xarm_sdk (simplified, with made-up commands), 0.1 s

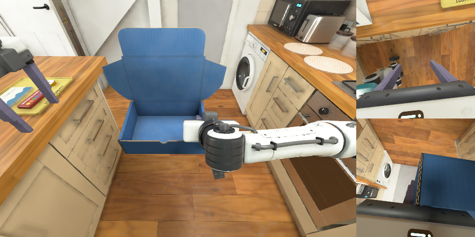R 507 -78 67, 83 0 -56, 0 100 0, 9. L 441 367 161, 0 0 -100, 100 0 0, 100. Base. Head 0 45. Camera 152 0 427, 71 0 -71, 0 -100 0
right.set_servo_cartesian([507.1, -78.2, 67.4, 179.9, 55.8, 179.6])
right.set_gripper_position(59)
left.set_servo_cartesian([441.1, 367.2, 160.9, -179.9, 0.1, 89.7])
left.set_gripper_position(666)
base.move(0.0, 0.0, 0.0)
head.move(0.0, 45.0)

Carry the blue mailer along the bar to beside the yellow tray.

right.set_servo_cartesian([506.3, -78.2, 68.1, 179.3, 55.9, 179.1])
right.set_gripper_position(0)
left.set_servo_cartesian([440.3, 367.2, 161.4, -180.1, 0.2, 89.8])
base.move(50.9, -0.9, 0.0)
